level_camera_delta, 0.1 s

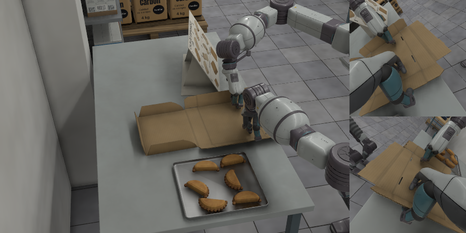R 227 1169 1673, -3 97 24, 16 25 -96, 34, tips 24 20 138, 24 94 138, 9 54 93. L 274 1170 1412, 6 97 -25, 21 -25 -94, 35, tips 24 -19 138, 24 -94 138, 8 -54 93. Base. Camera 1195, -3 60 80, 100 5 0

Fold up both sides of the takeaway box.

R501492493501500500496t499504498i500501500m500501501 L498492507500500500483t499494497i500499500m500500500
